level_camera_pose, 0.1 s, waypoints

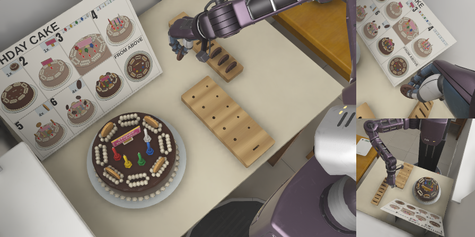R 2 822 545, -1 100 2, -85 -2 52, 2, tips 13 31 105, 21 46 106, 5 46 106, -8 35 49, -18 34 44. Base. Camera 991, -1 92 40, 100 1 0
R500706386499600502415498552002t500500500i500500500m500500500r500500500l500500500 B500500500

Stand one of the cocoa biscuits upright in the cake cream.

R486700368498600500405498530000t501511497i499495499m499494498
